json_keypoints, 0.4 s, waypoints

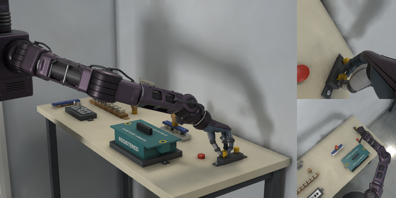R 508 -607 40, 6 -36 -93, 97 -18 13, 12, tips 13 26 104, 21 49 106, 5 51 105, -9 34 54, -18 33 49. Base. Camera -501 -1494 585, 60 75 -27, 78 -62 -1
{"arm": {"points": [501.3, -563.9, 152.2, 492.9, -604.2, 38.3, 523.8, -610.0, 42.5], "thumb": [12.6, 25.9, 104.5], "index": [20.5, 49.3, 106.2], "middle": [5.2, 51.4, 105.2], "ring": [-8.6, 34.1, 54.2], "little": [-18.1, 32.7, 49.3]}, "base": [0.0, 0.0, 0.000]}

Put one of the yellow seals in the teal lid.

{"arm": {"points": [494.9, -558.5, 193.9, 492.8, -599.8, 80.8, 512.4, -603.1, 83.4], "thumb": [13.6, 37.9, 101.5], "index": [18.5, 41.3, 103.2], "middle": [5.2, 46.4, 103.2], "ring": [-8.5, 34.0, 51.0], "little": [-16.7, 32.8, 46.2]}}
